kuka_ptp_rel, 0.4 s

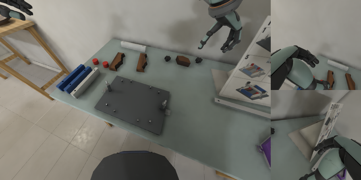R joints 150 62 -125 93 -122 136 -92, 519 -291 185, 0 0 -100, -17 -99 0, 67, tips 12 -1 105, 18 78 105, 3 79 106. L joints 150 115 -100 127 -94 59 -107, 471 244 301, 28 -77 -57, -94 -34 0, 45, tips 13 -10 104, 17 -68 105, 3 -69 105. Torso joints 149. Base. Camera 206 -1 368, 57 -2 -82, -2 -100 1

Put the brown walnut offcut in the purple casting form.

R: PTP_REL {A1 -4.81, A2 -2.69, A3 1.12, A4 -5.39, A5 0.25, A6 -3.16, A7 0.03}
R: GRIP(67.2)
L: PTP_REL {A1 -0.05, A2 -0.06, A3 -0.07, A4 -0.09, A5 0.04, A6 -0.09, A7 -0.04}
L: GRIP(45.3)
